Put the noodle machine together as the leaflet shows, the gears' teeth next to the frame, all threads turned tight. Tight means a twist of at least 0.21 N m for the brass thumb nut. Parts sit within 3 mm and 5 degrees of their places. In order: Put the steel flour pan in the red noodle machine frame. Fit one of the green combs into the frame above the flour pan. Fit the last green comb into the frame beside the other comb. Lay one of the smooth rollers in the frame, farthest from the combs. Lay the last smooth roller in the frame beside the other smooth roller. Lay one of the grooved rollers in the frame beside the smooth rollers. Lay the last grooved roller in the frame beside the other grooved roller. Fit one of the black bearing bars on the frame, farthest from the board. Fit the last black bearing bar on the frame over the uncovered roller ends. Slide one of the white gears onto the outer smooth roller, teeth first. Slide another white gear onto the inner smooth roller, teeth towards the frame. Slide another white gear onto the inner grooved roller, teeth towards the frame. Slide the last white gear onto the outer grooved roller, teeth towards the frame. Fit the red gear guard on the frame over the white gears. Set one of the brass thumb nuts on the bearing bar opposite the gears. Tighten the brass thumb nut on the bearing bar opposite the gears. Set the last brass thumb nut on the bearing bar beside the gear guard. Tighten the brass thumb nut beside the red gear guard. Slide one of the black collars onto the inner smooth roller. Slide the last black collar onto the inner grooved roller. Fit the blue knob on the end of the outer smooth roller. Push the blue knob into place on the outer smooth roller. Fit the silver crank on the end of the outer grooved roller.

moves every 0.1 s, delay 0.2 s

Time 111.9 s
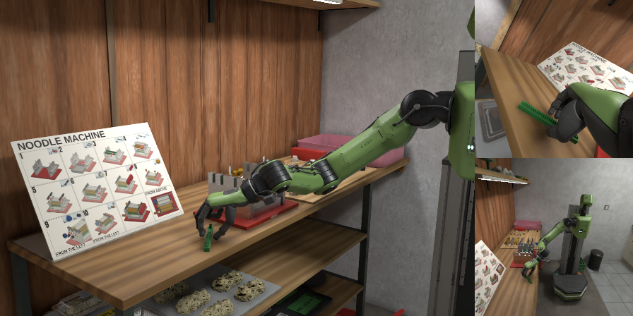C512 R483610532467594504406467504021t515530624i524566626m506566625r490542560e564588590

Rt500493501
hold
hold
R501488500501501501500
R501473500502502502500
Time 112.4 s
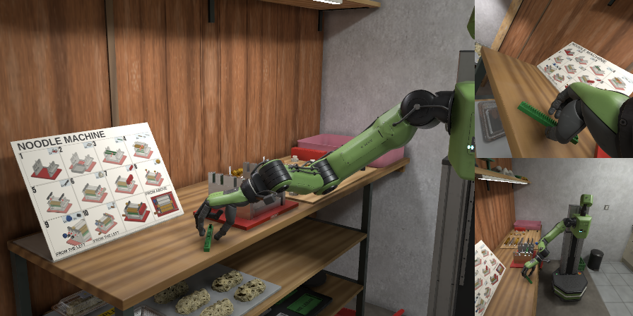C512 R483610532467594504406467504024t515528624i524566626m506566625r490540565e564588589

R500458499502503503500t500500501
R501453497502503502500t500503500i500501500m500501500
R506458487502500498500
R514469473502497492500
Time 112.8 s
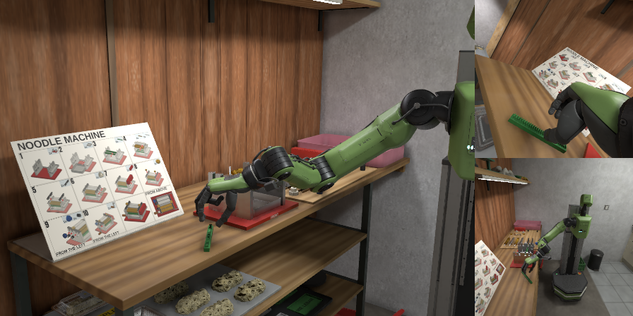C512 R483598531464593506407464506028t515523625i524566626m506567625r490540566e561586588

R525488452501491487500t500501500
R534504435500485483500t500501500
R541508427500482483500
R544501427500480485500
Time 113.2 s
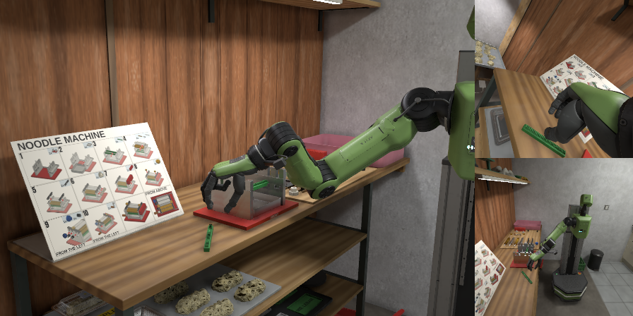C512 R489588520474596507404474501027t515525625i524567626m506567625r490540566e559586572

R544494433500480488500
R541490441499481490500
R536489451499484493500
R531488459499486494500
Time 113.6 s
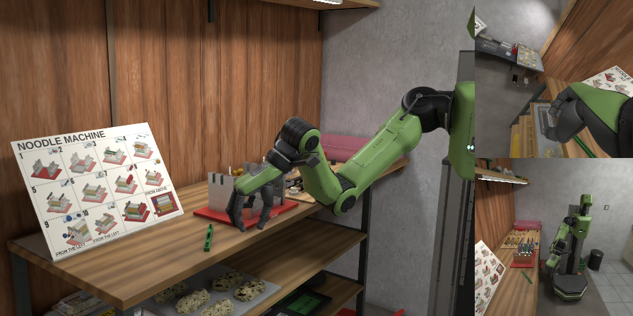C512 R510588488496600502405497470026t515526625i524567626m506567625r490540566e565588544

R525489469500489496500
R520491478500491497500
R512495488
R504498495
